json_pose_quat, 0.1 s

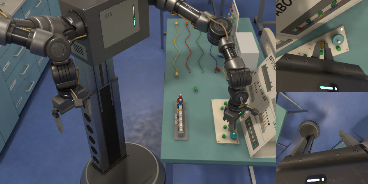R 334 -425 342, 0 0 -100, 0 -100 0, 110. L 613 201 25, 0 0 -100, 0 -100 0, 13. Camera 1141 -854 1138, -58 53 -62, 71 70 -6
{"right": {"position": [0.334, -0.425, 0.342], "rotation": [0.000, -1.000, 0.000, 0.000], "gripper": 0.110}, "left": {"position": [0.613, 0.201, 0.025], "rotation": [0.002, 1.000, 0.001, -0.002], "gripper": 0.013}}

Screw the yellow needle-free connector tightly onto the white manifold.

{"left": {"position": [0.613, 0.201, 0.032], "gripper": 0.000}}
